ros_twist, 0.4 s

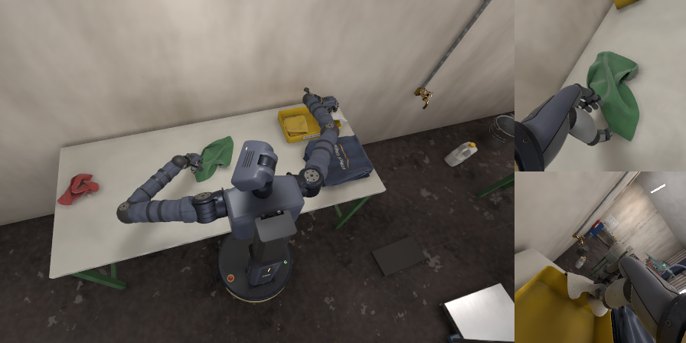R 625 -646 934, -8 -46 -88, 4 -89 46, 2, tips 11 40 122, 21 56 124, 5 58 125, -13 53 121, -27 55 109. L 441 237 874, -2 1 -100, -82 58 2, 49, tips 15 -15 124, 21 -79 125, 4 -79 125, -13 -79 122, -28 -81 109. Base. Camera -368 184 2170, 47 -18 -87, -28 -96 5

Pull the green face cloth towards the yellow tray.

right_twist: {linear: {x: 0.003, y: 0.086, z: -0.071}, angular: {x: 0.12, y: -0.05, z: -0.03}}
right_gripper: {position: 0.000}
right_thumb: {thumb_x: 0.000, thumb_y: 0.000, thumb_z: 0.000}
right_index: {index_x: 0.000, index_y: 0.000, index_z: 0.000}
right_middle: {middle_x: 0.000, middle_y: 0.000, middle_z: 0.000}
right_ring: {ring_x: 0.000, ring_y: 0.000, ring_z: 0.000}
right_little: {little_x: 0.000, little_y: 0.000, little_z: 0.000}
left_twist: {linear: {x: 0.000, y: 0.000, z: 0.000}, angular: {x: 0.00, y: 0.00, z: 0.00}}
left_gripper: {position: 0.049}
left_thumb: {thumb_x: 0.000, thumb_y: 0.000, thumb_z: 0.000}
left_index: {index_x: 0.000, index_y: 0.000, index_z: 0.000}
left_middle: {middle_x: 0.000, middle_y: 0.000, middle_z: 0.000}
left_ring: {ring_x: 0.000, ring_y: 0.000, ring_z: 0.000}
left_little: {little_x: 0.000, little_y: 0.000, little_z: 0.000}
cmd_vel: {linear: {x: 0.000, y: 0.000}, angular: {z: 0.000}}
